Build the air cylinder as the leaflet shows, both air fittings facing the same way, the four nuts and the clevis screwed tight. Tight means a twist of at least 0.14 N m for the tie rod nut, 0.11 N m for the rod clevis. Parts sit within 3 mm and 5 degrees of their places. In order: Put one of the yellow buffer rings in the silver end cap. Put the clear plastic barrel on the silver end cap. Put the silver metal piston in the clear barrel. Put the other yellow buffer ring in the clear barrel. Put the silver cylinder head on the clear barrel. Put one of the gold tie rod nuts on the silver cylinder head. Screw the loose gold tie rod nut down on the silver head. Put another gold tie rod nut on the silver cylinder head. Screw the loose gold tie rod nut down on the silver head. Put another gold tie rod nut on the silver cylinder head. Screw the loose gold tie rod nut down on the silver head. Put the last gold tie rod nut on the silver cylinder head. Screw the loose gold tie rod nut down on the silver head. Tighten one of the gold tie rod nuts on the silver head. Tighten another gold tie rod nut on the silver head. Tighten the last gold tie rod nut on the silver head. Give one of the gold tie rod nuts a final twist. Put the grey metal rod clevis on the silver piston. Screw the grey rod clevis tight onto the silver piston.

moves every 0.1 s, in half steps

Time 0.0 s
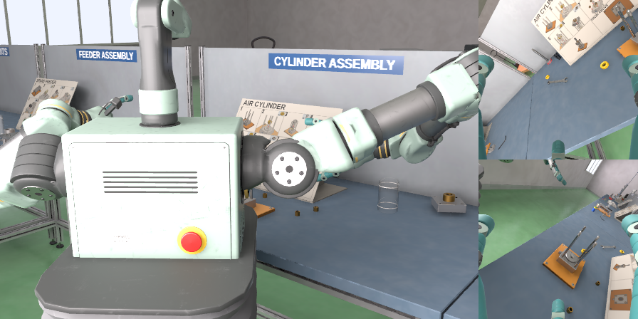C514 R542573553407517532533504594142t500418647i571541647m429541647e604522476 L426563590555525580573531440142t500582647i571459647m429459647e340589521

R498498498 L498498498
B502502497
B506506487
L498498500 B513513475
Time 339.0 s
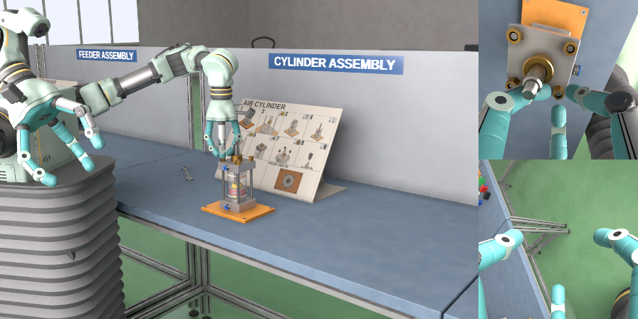C514 R436550449562575476431567528087t500449647i545525647m455525647e343543444 L487581601500600500501500400020t500517646i517492647m485492646e454523663

L500410502498492500500i501500501
L508420504498470500500i498500500
L522446504500436500500i497499499
L534474505500406500500
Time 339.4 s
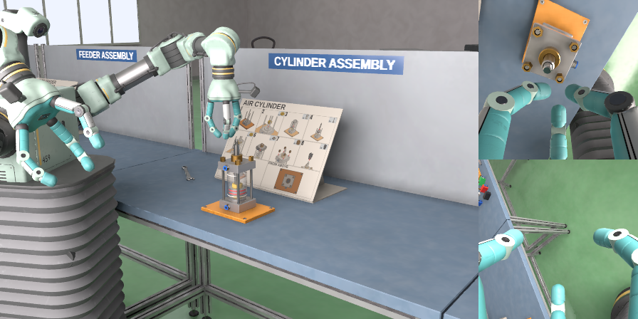C514 R435550449562575476431567528087t500449647i545525647m455525647e343543444 L490569601500600500525500403019t500517646i516491647m485492646e451516661

L540492505500390500500
L540498505500386500500
L540498505500386500500
L538496505500388500500
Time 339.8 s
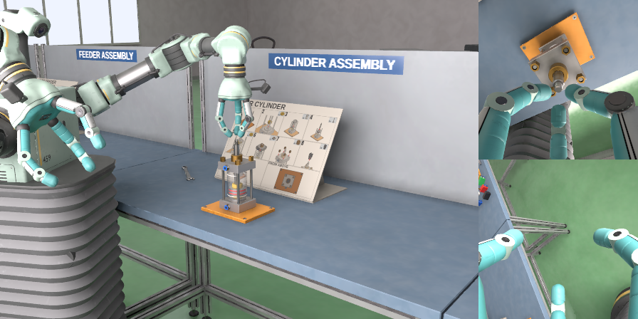C514 R436550449562575476431567527087t500449647i545525647m455525647e343543444 L497569602500600500581500442019t500517646i515491646m485492646e453517657

L540496505500388500500
L540500505500388500500
L540508505500386500500
L532522505500406498500
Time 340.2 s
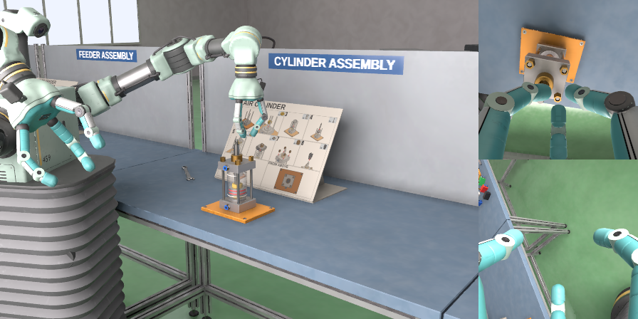C514 R436550449562575476431567528087t500449647i545525647m455525647e343543444 L505569602500600500600500507019t500517646i515491646m485492646e454519652

L520544504500438498500
L508562504
L500570502500490500500
L498558502
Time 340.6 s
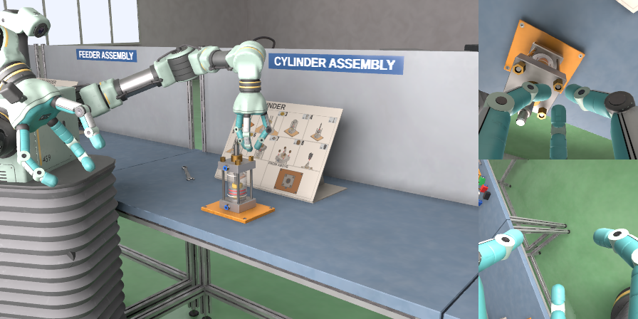C514 R436550449562575476431567527087t500449647i545525647m455525647e343543444 L507580602500600500596500526019t500517646i515491646m485492646e457525653

L498534502
hold
hold
hold
hold
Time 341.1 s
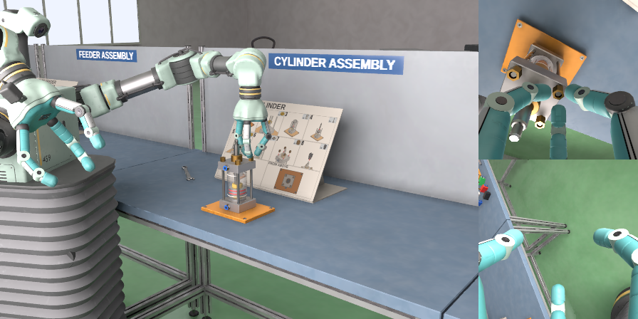C514 R436550449562575476431567528087t500449647i545525647m455525647e343543444 L507583602500600500596500527019t500517646i515491646m485492646e458528653

L498502504500528500500
L498506504500552500500
L498512502500564500500
L498512502498554500500
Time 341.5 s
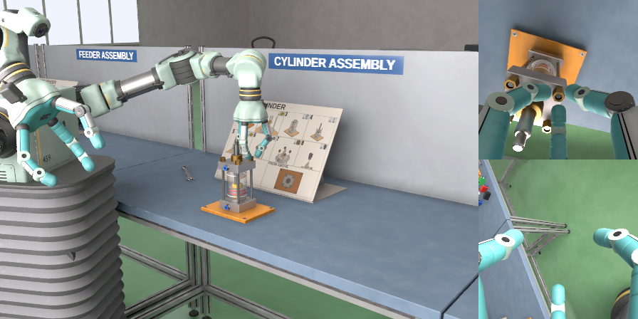C514 R436550449562575476431567528087t500449647i545525647m455525647e343543444 L507584602500600500600500508019t500517646i515491646m485492646e458528654

L498510502498534500500
hold
hold
hold
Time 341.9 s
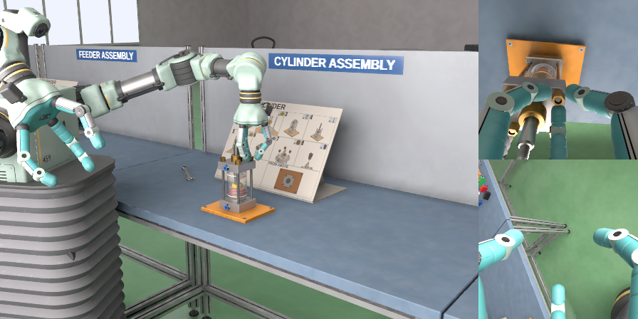C514 R436550449562575476431567528087t500449647i545525647m455525647e343543444 L507586602500600500599500488019t500517646i515491646m485492646e458529654

L498498502500500500500t500497500i497502500m504502500
Lt500496500
Li496502500m504502500
Lt500496500i496502500m504502500
Lt500501500i499500500m501500500
L498498504t500492496i489506494m511506493
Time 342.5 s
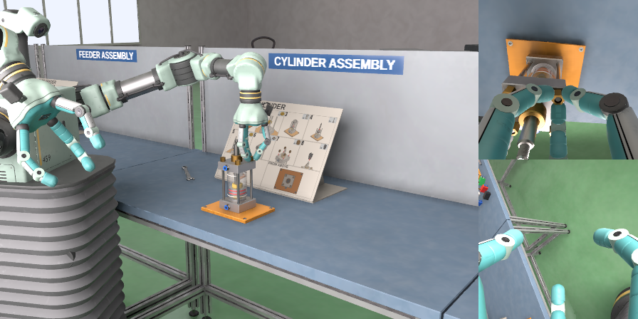C514 R436550449562575476431567528087t500449647i545525647m455525647e343543444 L507586602500600500599500488011t500514647i512493647m488494647e458528654

Lt500484490i479512485m521512484
Lt500479487i474515479m527515478
Lm526515480
Li476514481
hold
Lm526514480
hold
